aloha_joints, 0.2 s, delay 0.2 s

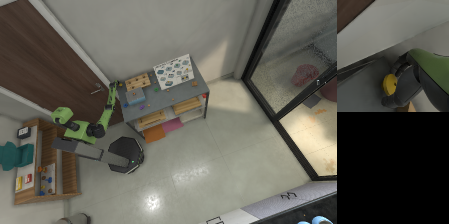R joints 57 -15 40 -52 -47, 768 13 875, 35 -25 -90, 67 74 5, 57, tips 15 11 125, 24 83 126, 6 82 125, -10 40 66. Torso joints 655. Base. Camera -193 -1074 2447, 38 22 -90, 20 -97 -16
[0.994, -0.255, 0.698, -0.906, -0.821, 0.59, 0.015, 0.011, 0.125, 0.024, 0.083, 0.126, 0.006, 0.082, 0.125, -0.010, 0.040, 0.066, 0.655, 0.000, 0.000, 0.000]

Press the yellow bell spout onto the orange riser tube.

[0.996, -0.254, 0.694, -0.904, -0.820, 0.37, 0.016, 0.022, 0.124, 0.023, 0.075, 0.125, 0.006, 0.074, 0.124, -0.010, 0.040, 0.064, 0.655, 0.000, 0.000, 0.000]
